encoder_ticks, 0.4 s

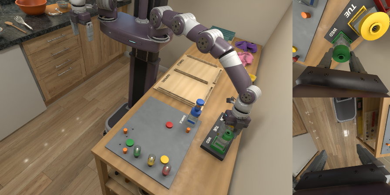R joints -13 -2 19 124 0 39 13, 326 -127 1196, 0 0 -100, 0 100 0, 94. L joints 67 82 -1 40 8 53 -47, 314 731 995, 15 6 -99, -41 91 0, 51. Torso joints 886. Base. Camera 940 590 1641, -65 -31 -69, -52 85 10
1903,2031,2260,3461,2049,2489,2192,94,2813,2976,2037,2499,2139,2655,1508,51,886,0,0,2048

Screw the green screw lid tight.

1903,2031,2260,3461,2049,2489,2192,94,2813,2978,2036,2497,2139,2657,1508,67,886,0,0,2048
